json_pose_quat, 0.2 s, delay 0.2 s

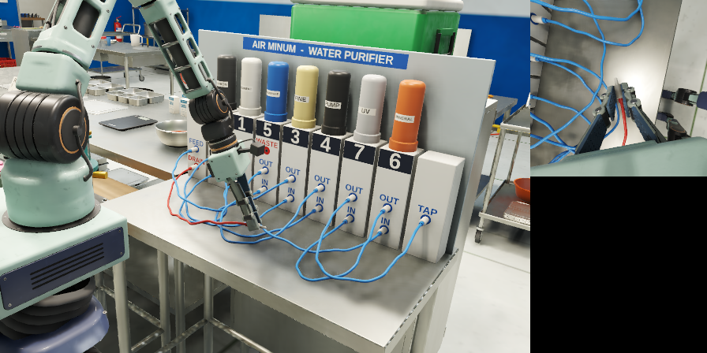R 446 -102 85, 17 -34 -92, -90 -43 -1, 13. Base. Camera -316 -682 563, 76 55 -36, 60 -80 5
{"arm": {"position": [0.446, -0.102, 0.085], "rotation": [0.099, 0.828, -0.525, 0.168], "gripper": 0.013}, "base": [0.000, 0.000, 0.000]}

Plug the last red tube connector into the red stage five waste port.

{"arm": {"position": [0.419, -0.052, 0.158], "rotation": [0.080, 0.895, -0.397, 0.186], "gripper": 0.000}, "base": [0.000, 0.000, -0.001]}
